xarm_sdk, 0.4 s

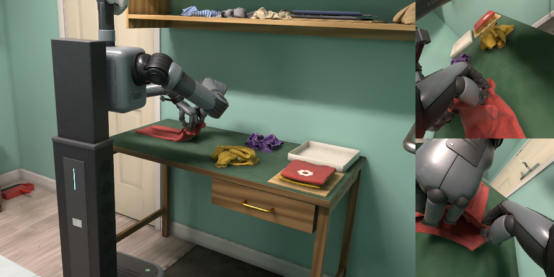R 608 -149 82, 1 0 -100, 26 97 0, 0, tips 17 45 120, 25 59 124, 6 60 124, -13 54 121. L 492 -135 80, 1 0 -100, -3 100 0, 0, tips 16 -44 121, 24 -57 125, 6 -57 124, -13 -51 121. Base. Camera -1280 -1093 637, 86 41 -29, 44 -90 3
right.set_servo_cartesian([608.2, -149.1, 81.7, 179.9, 0.7, 165.1])
right.set_gripper_position(0)
right.move_thumb(16.5, 44.6, 120.5)
right.move_index(24.6, 58.8, 124.4)
right.move_middle(5.6, 59.7, 124.3)
right.move_ring(-13.2, 53.8, 121.2)
left.set_servo_cartesian([491.6, -134.7, 80.0, 179.8, 0.5, -178.3])
left.set_gripper_position(0)
left.move_thumb(16.4, -44.2, 120.6)
left.move_index(24.4, -56.8, 124.7)
left.move_middle(5.6, -57.2, 124.1)
left.move_ring(-12.9, -51.3, 121.0)
base.move(0.0, 0.0, 0.0)

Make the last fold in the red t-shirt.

right.set_servo_cartesian([612.6, -114.0, 108.7, 179.8, 0.7, 165.2])
right.set_gripper_position(1)
right.move_thumb(19.9, 64.6, 110.2)
right.move_index(23.7, 42.7, 118.1)
right.move_middle(5.6, 51.2, 120.8)
right.move_ring(-13.2, 53.7, 121.3)
left.set_servo_cartesian([496.5, -99.6, 107.4, 179.7, 0.3, -178.3])
left.move_thumb(20.4, -66.1, 109.6)
left.move_index(23.5, -39.6, 117.4)
left.move_middle(5.6, -48.9, 120.4)
left.move_ring(-13.0, -51.0, 120.9)
